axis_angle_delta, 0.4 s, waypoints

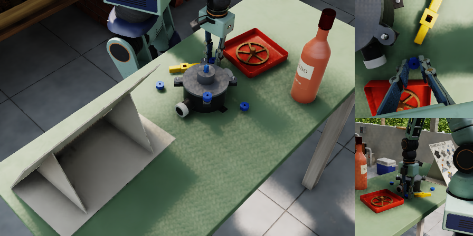R 315 -181 27, 0 -1 -100, -94 35 0, 25. Camera 590 -1219 992, -23 60 -77, 93 36 0

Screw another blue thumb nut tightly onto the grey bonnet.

position: 0.0 0.0 2.5; rotation: 0.01 0.00 1.00 22.3; gripper: 1.9
